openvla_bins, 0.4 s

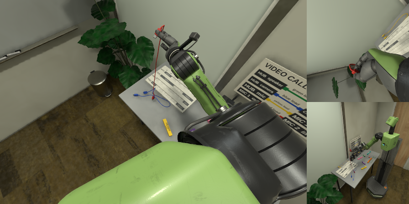R 26 -283 530, -67 -71 20, 47 -20 86, 7, tips 15 36 124, 23 58 126, 6 58 125, -10 43 56. Base. Head -28 62. Camera 840, 0 -47 -88

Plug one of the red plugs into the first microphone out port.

102 117 89 164 89 120 0 128 128 128 128 128 128 128 128 128 128 128 128 128 128 128 128 128
